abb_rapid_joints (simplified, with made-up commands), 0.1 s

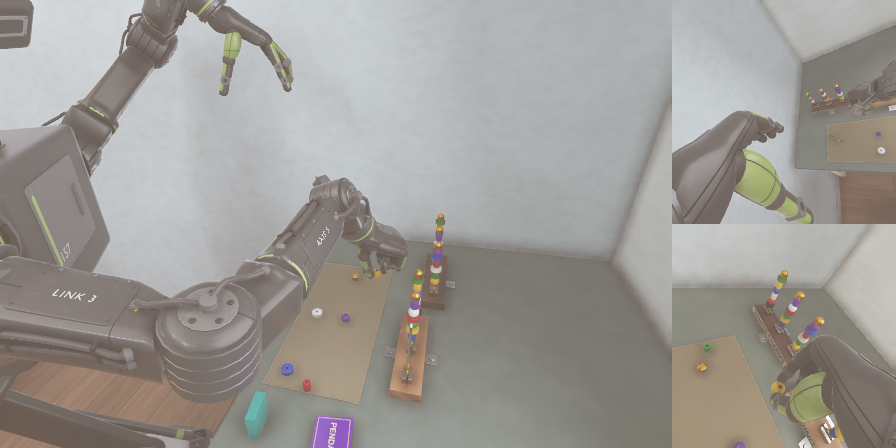R joints 80 25 -80 82 57 -63 55, 608 -36 105, -3 17 -99, 99 16 0, 5, tips 15 33 125, 16 61 126, 7 44 70, -10 41 62, -22 39 56. L joints 137 39 -89 101 -81 96 -118, 425 142 438, 0 0 -100, -100 0 0, 96, tips 15 12 123, 21 -106 124, 4 -106 125, -13 -107 122, -28 -104 102. Torso joints 370. Base. Camera 393 -632 544, 19 86 -47, 97 -24 -4
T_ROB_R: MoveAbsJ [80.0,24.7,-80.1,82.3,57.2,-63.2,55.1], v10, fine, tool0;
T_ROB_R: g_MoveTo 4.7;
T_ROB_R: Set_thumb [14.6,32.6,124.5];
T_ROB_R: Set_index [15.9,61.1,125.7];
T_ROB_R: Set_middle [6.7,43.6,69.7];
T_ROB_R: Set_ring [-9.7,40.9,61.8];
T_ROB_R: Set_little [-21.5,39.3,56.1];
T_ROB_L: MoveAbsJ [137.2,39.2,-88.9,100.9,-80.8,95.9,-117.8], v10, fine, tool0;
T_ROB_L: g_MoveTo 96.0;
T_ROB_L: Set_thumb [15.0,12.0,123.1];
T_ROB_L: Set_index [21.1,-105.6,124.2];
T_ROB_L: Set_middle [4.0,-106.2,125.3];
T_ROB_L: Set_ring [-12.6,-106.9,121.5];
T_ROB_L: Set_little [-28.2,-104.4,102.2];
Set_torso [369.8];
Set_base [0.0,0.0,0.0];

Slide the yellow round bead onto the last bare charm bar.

T_ROB_R: MoveAbsJ [82.0,31.5,-78.0,86.1,62.1,-64.9,50.5], v400, fine, tool0;
T_ROB_R: g_MoveTo 0.0;
T_ROB_R: Set_thumb [15.1,37.1,123.5];
T_ROB_R: Set_index [16.4,56.8,124.7];
T_ROB_R: Set_middle [6.6,43.5,70.1];
T_ROB_R: Set_ring [-9.8,41.0,62.0];
T_ROB_R: Set_little [-21.3,39.3,56.7];
T_ROB_L: MoveAbsJ [137.2,39.3,-88.9,100.9,-80.8,95.9,-117.7], v10, fine, tool0;
Set_base [0.1,-0.1,0.0];
